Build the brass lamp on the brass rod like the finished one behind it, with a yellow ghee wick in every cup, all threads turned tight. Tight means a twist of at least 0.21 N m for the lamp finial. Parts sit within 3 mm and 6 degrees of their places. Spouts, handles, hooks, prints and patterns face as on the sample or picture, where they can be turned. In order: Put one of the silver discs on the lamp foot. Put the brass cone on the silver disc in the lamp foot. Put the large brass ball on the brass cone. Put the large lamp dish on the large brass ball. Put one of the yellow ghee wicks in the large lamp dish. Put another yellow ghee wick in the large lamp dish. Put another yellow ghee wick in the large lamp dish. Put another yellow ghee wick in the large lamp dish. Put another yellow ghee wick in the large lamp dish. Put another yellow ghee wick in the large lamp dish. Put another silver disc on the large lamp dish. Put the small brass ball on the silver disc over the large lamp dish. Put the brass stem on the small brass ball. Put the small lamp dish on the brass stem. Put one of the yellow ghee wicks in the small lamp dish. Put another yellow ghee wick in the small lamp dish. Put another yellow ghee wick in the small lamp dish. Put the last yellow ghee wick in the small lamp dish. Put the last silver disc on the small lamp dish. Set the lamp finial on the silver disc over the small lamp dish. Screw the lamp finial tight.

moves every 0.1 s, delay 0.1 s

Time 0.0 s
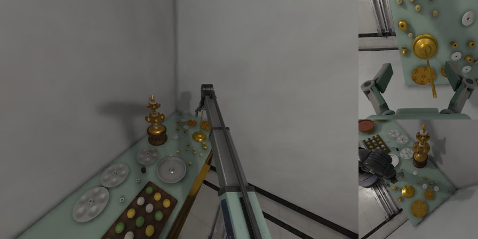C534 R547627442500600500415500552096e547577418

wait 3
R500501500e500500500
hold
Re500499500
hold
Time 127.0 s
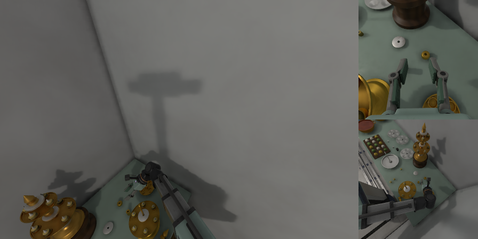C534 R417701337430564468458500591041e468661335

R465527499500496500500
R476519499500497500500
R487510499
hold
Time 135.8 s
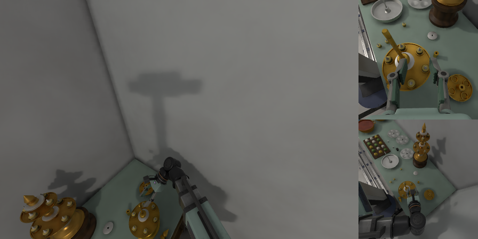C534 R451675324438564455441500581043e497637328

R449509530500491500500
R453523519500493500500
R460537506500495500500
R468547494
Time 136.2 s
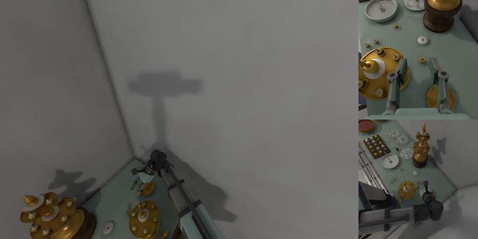C534 R436680332443565449434500575043e483640339

R474553487
R479553484
R482550483500500500500
R485542486
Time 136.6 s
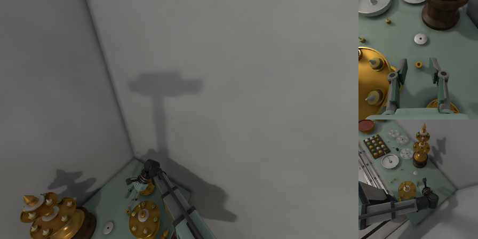C534 R427698328444564448433500574043e473655337

R489531490
R493518494
R497508497
hold
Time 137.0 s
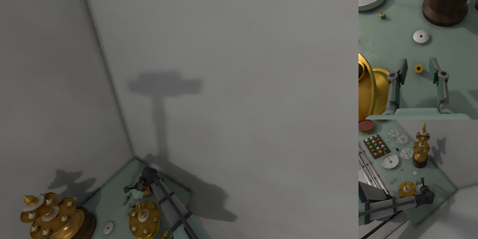C534 R423708324444564448433500574043e469666334

hold
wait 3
R501500501
hold
hold
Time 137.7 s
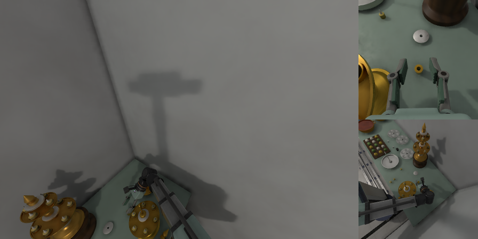C534 R423708324444564448433500574043e469666334

hold
R500501500500500500488
R499507499
R499513499
R499519499
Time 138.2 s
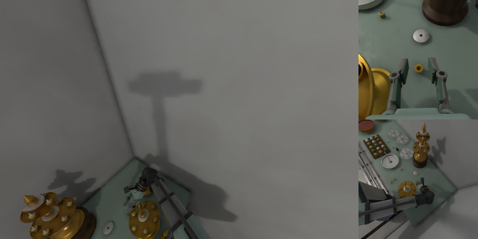C534 R423709324444564448433500574032e469666334

R499522499
R499523500
R500522500
R500519500
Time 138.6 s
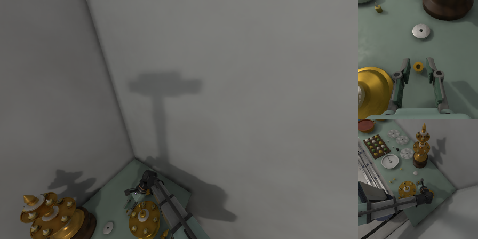C534 R423717324444564448433500574031e469674334

R500515500
R500509500
hold
hold
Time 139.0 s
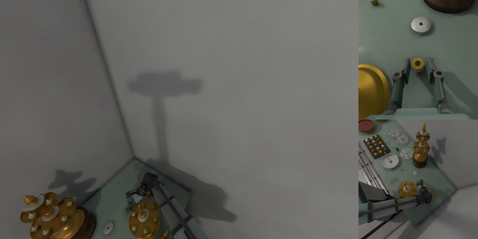C534 R423722324444564448433500574031e469678334

hold
R500500500500500500478
hold
hold
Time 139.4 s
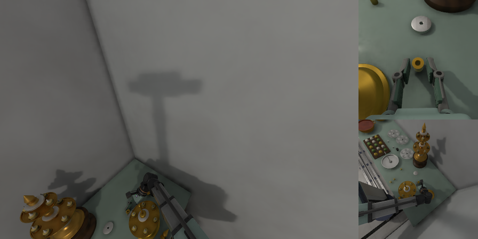C534 R423722324444564448433500574022e469678334

hold
hold
hold
R500495500
R500487500
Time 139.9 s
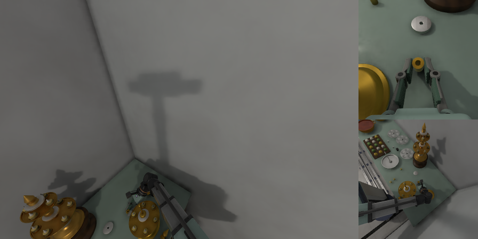C534 R423722324444564448433500574022e469677334

R501474500
R502461501
R504449504
R508442508500499501500
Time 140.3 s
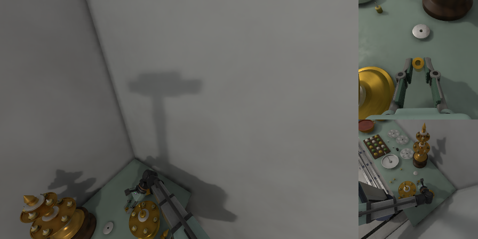C534 R423710324444565449433500574022e470667334

R511439511
R513438513
R513438513500499500500
R514438513500498500500
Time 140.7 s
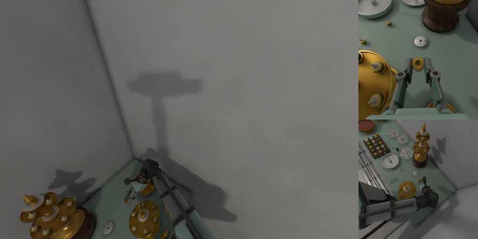C534 R427688329444565448432500573022e473648337

R516439510
R518439506499498500500
R522441499
R527444491499498500500
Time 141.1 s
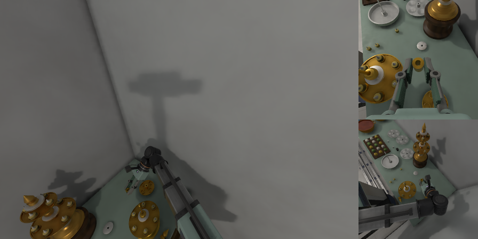C534 R433669331445565447431500572022e476634340

R532451480
R537460469500498501500
R538471461
R537482458500498500500
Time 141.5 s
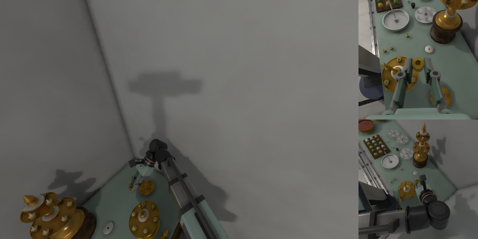C534 R444652324446565446429500571022e486619335

R531490461
R523496470
R514498481499499500500
hold
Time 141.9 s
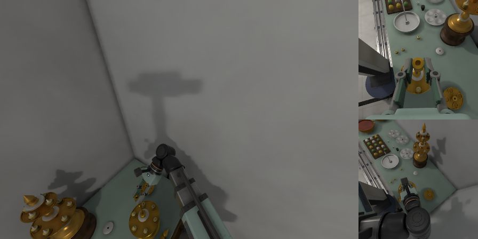C534 R455649311447565446428500570022e496616321

R502500497
hold
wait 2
R499503500
R499506500
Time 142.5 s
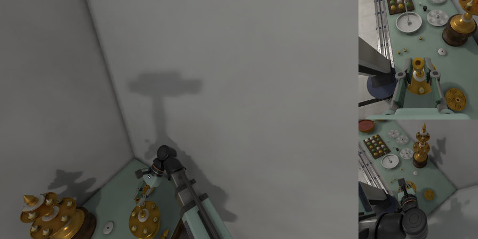C534 R456649310447564445428500569022e498616319

R499508499
R499508500
R500508500
R500509500
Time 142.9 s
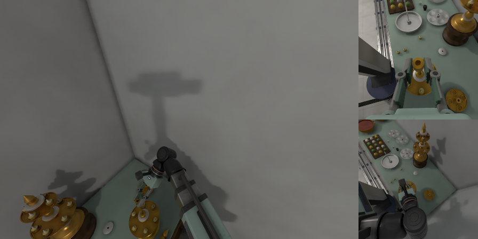C534 R455651309447564445428500569022e497618319

R500513500
R500517500
R500527500
R500535500
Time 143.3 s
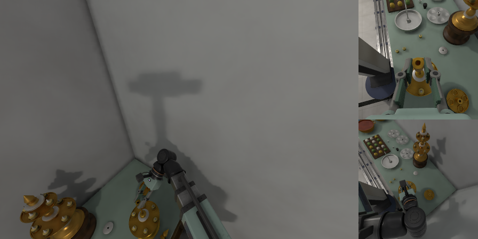C534 R455655310447564445428500569022e497621319

R500541500
R501541500
R501534500
R501525500
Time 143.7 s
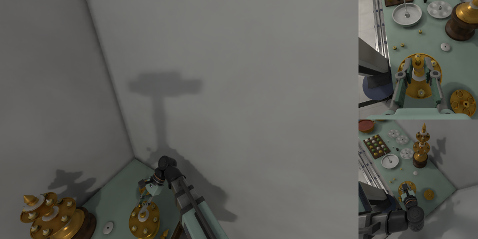C534 R455669310447564444428500569021e498632319

R500517500
R500512500
R500507500
hold
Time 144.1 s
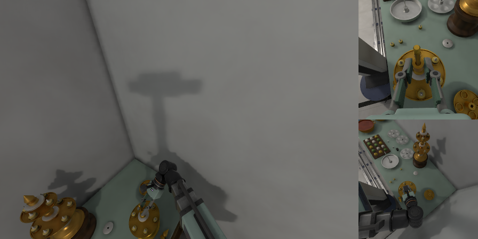C534 R455677310447564445428500569021e498639319

hold
R500501500500500500512
hold
hold
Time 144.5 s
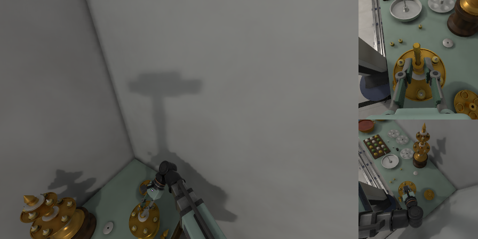C534 R455677310447564445428500569029e498639319

hold
R501499501
R505494505
R509488510
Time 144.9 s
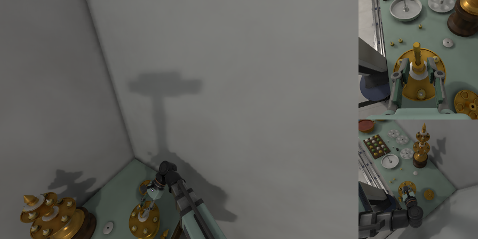C534 R456677310447564445428500569034e498639319

R512480518500501500500
R511474525500502500500
R495474533500506500500
R476477537500510500500
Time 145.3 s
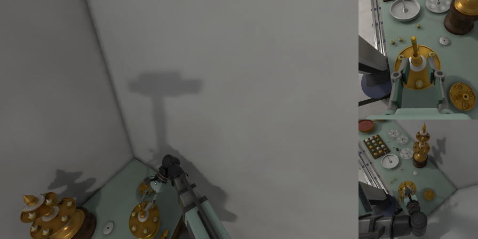C534 R459668318445564446430500571034e501632326

R462482538500513500500
R460485535500513500500
R468489527500511500500
R477492519500508500500
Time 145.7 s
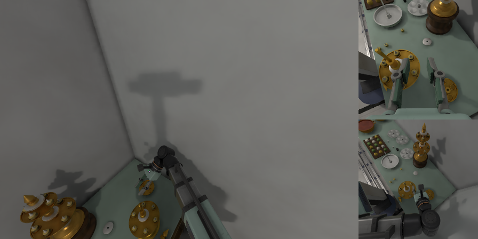C534 R447663329439565454440500580034e494628332

R487496510
hold
hold
R500500500
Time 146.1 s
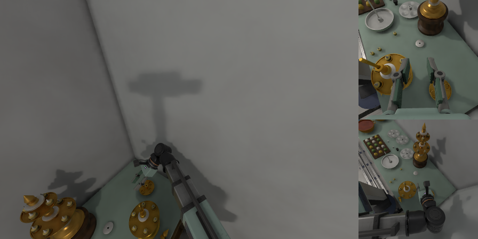C534 R443662333437565457444500583034e490626335

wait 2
B495500500
B485500500
B474500500
B465500500
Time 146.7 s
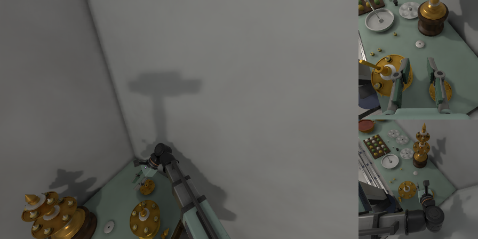C534 R442662332437564457444500583034e489626334

B456500499
B449500499
B443499500
B438499500
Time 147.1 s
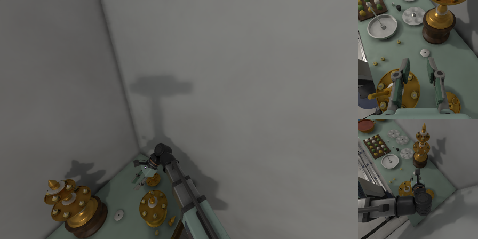C534 R439660331437564457444500583034e487625333

B435500499
B434500499
B434499500
B436499500
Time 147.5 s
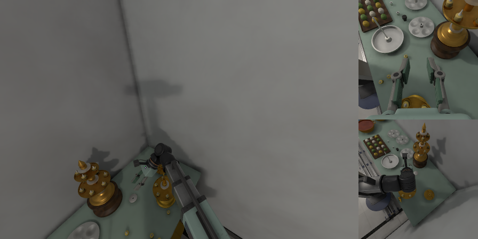C534 R440656329436564458445500583034e486621328

B439500499
B444500499
B451499500
B459499500
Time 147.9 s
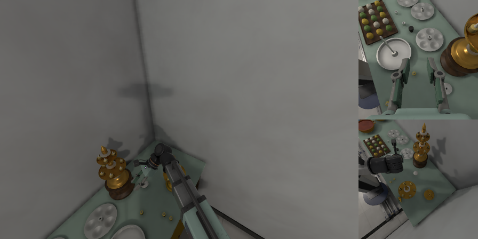C533 R441657333437565457444500583034e489622336

B468500500
B478500500
B488500500
hold
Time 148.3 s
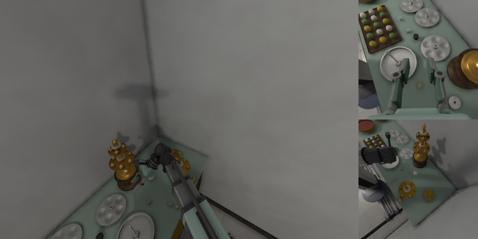C534 R441661331437565458444500583034e489626333

hold
hold
hold
hold
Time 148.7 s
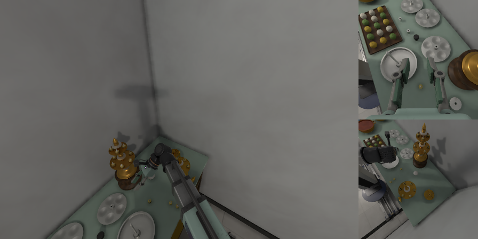C534 R441661332437565457444500583034e489626334

R501500509500501500500
R503500519500503500500
R505500535500505500500
R506500548500507500500
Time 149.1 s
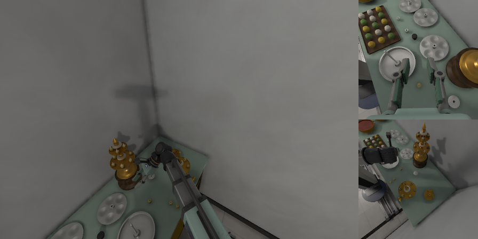C534 R443661339436565458445500584034e490625340

R507500558500509500500
R508500562500510500500
R509501564500510500500
R510502564500510500500
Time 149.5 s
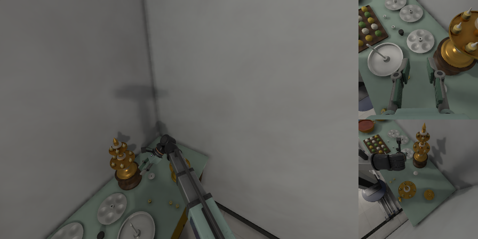C534 R445661356432564466455500589034e493625351

R512505564501510500500
R515508563501511500500
R518513561500511500500
R520517560500511500500
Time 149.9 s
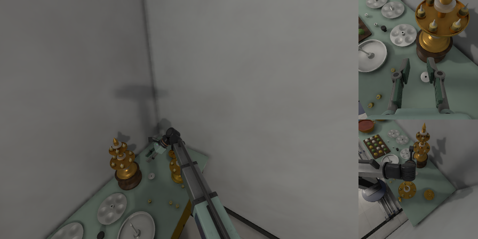C534 R449663379428564474467500594034e497627368

R523521557500511500500
R525524554501511500500
R528527551500510500500
R530531548500510500500
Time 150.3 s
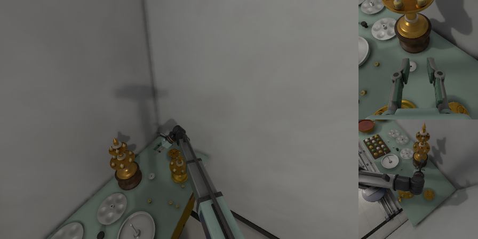C534 R457670399425564484479500598034e505633382

R532534545500510500500
R533536542501510499500
R534537541501510499500
R535538540500510499500
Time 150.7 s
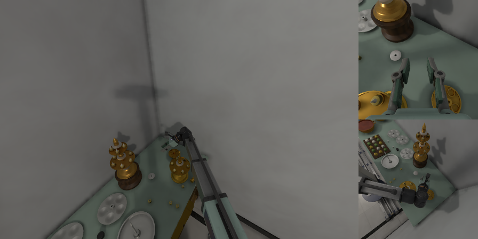C534 R468682415424564493491500600034e515643393

R535538540500510500500
R535538539500510500500
R533536537500510500500
R530533534500509499500
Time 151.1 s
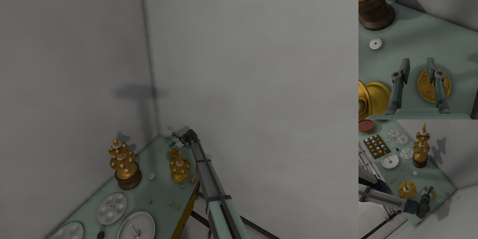C534 R481696429423564502503500600034e526655402

R523526527500507499500
R517519519501505499500
R509510510
R504504504
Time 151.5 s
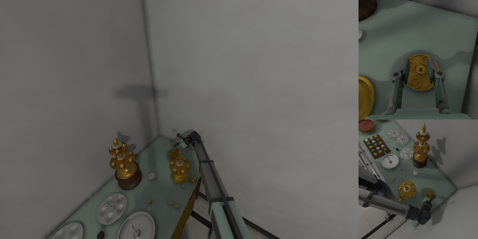C534 R489705439424564509511500599034e534664409

R501501501500500500500
R500500500
hold
R499500500
R499506500
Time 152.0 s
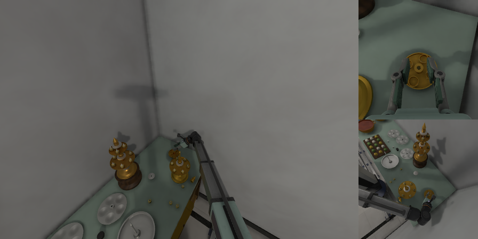C534 R489705439424564509512500599034e534664409

R499513500
R499519500
R499522500
R499523500
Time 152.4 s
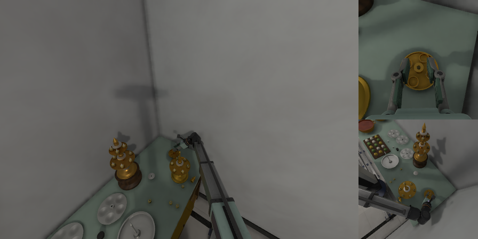C534 R489710439424564509511500599034e534669409

R500522501
R500519501
R500515500
R500509499
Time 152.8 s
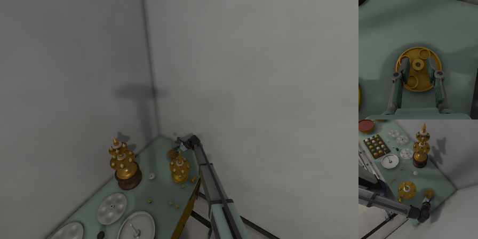C534 R489716439424564509511500599034e534674410

hold
R500501500
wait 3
R500499500500500500478
hold
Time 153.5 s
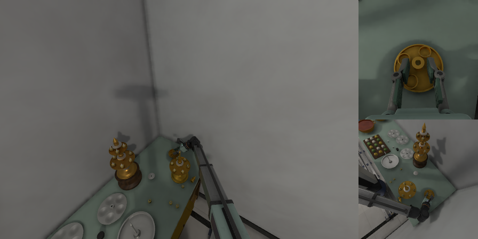C534 R489719439424564509511500599034e534676410

hold
R500500500
hold
hold
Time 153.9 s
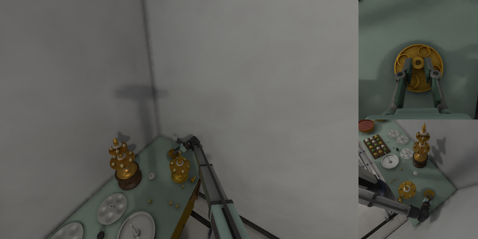C534 R488718442424564508511500599023e534676413

R500499500
R500492500
R501481500
R501465498500501500500
R501452495500502501500
R503443489500505501500
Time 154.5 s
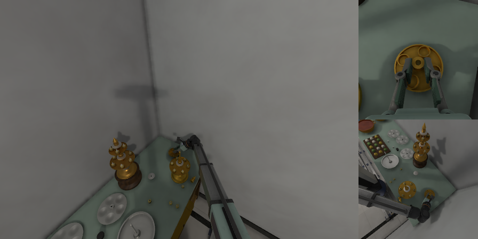C534 R489714439424565509512500599022e534671409

R504438484501508501500
R506437479501510501500
R506437477500511501500
R505438477500512501500
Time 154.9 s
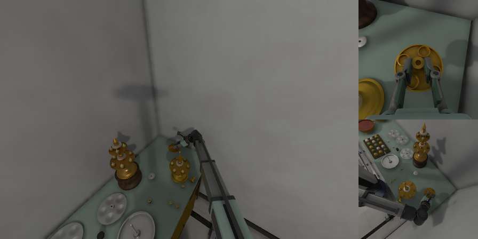C534 R490691433426565517522500598022e535649397

R505438477500512501500
R505438477500511501500
R506439476500511501500
R507440474500512501500
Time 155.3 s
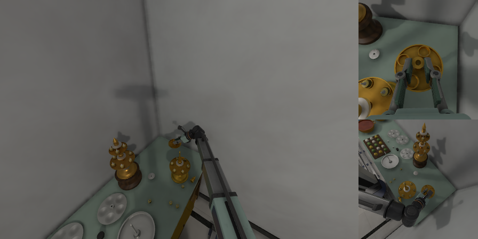C534 R492672426428565526534500594022e535635386

R507443470501513501500
R509448463501514501500
R510455456501514501500
R512465449500515501500
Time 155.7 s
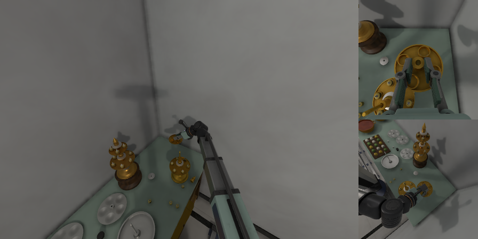C534 R494652416433565537548500588022e535618370

R513476444500515501500
R514489444500514500500
R513499447500512500500
R510504458500508500500
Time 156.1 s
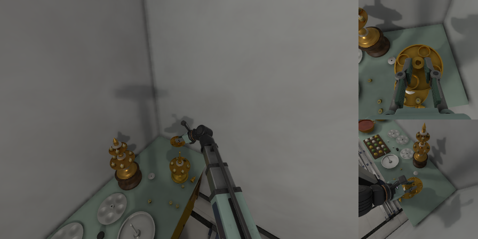C534 R500643395442565549565500576023e535611339

R506505470500505500500
R503502484501503501500
hold
R501499498
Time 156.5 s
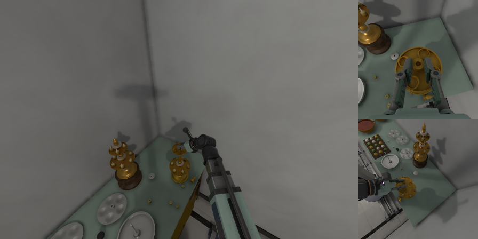C534 R501645385445565553569500572023e536613331

hold
hold
R501500500502500502500
R501501499504500504500
R501504499
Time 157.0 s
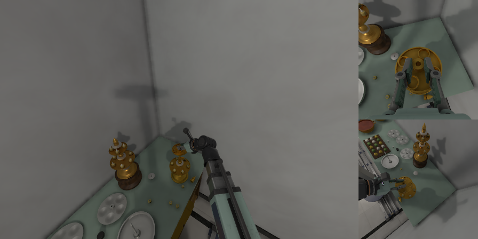C534 R502645385444563554570500572022e536614329

R500506498502500502500
R500510499
R500514499500501500500
R500523499500503500500
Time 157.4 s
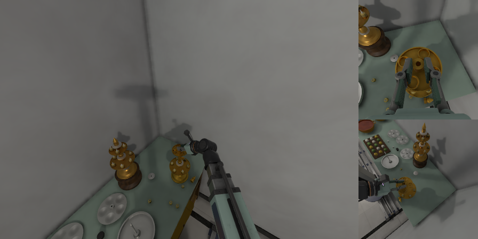C534 R502649385443560556570500572022e537618328

R500530499501505500500
R500530499
R501524499500503500500
R501517499
